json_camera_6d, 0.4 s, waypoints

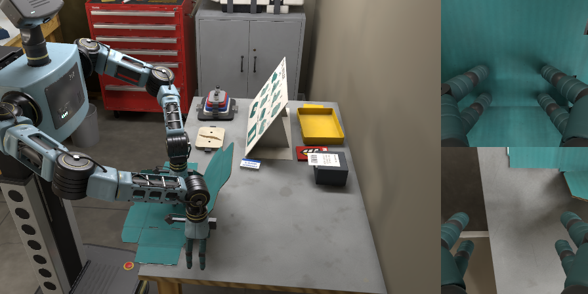R -63 296 1229, 1 81 58, 10 -58 81, 100, tips 19 -58 131, 19 58 131, -19 58 131, -19 -59 131. L -141 177 1503, 0 82 58, 10 -57 81, 56, tips 19 36 131, 19 -35 131, -19 -35 131, -19 36 131. Base. Camera 1826, -1 -82 -58
{"right": {"position": [-0.063, 0.296, 1.229], "rotation": [-0.995, -0.050, 0.086, 0.099, -0.579, 0.809], "gripper": 0.100, "thumb": [0.019, -0.058, 0.131], "index": [0.019, 0.058, 0.131], "middle": [-0.019, 0.058, 0.131], "ring": [-0.019, -0.059, 0.131]}, "left": {"position": [-0.141, 0.177, 1.503], "rotation": [-0.995, -0.052, 0.081, 0.096, -0.574, 0.813], "gripper": 0.056, "thumb": [0.019, 0.036, 0.131], "index": [0.019, -0.035, 0.131], "middle": [-0.019, -0.035, 0.131], "ring": [-0.019, 0.036, 0.131]}, "base": [0.000, 0.000, 0.000]}

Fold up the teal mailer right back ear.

{"right": {"position": [-0.061, 0.306, 1.249], "rotation": [-0.996, -0.042, 0.076, 0.086, -0.580, 0.810], "gripper": 0.101, "thumb": [0.019, -0.058, 0.131], "index": [0.019, 0.058, 0.131], "middle": [-0.019, 0.058, 0.131], "ring": [-0.019, -0.058, 0.131]}, "left": {"position": [-0.140, 0.183, 1.508], "rotation": [-0.995, -0.053, 0.080, 0.096, -0.570, 0.816], "gripper": 0.056, "thumb": [0.019, 0.036, 0.131], "index": [0.019, -0.037, 0.131], "middle": [-0.019, -0.036, 0.132], "ring": [-0.019, 0.036, 0.132]}, "base": [0.000, 0.000, 0.000]}
